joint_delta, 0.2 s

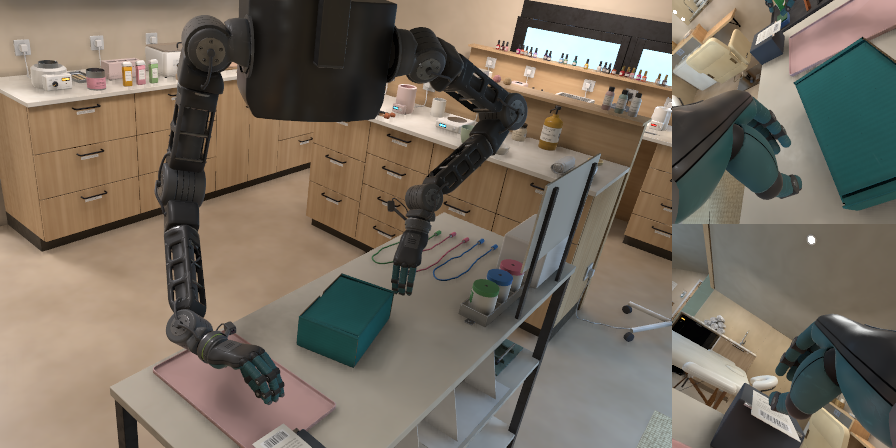R joints -5 11 -4 68 -45 42 49, 513 -179 990, 65 45 -61, 51 33 79, 22, tips 15 29 124, 21 65 125, 4 67 125, -12 67 121. L joints -24 67 -46 130 -10 -37 47, 216 209 1009, 0 6 -100, -81 59 4, 36, tips 15 -21 125, 21 -72 126, 4 -72 125, -12 -73 121. Torso joints 662. Base. Camera 1311 -389 1770, -84 31 -45, 30 95 11

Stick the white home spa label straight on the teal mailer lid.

R528465556410532568420503t500499500i500502500m500499500r500499500 L500500500500500501500501t500500500i500500500m500500500r500501500 B500500500
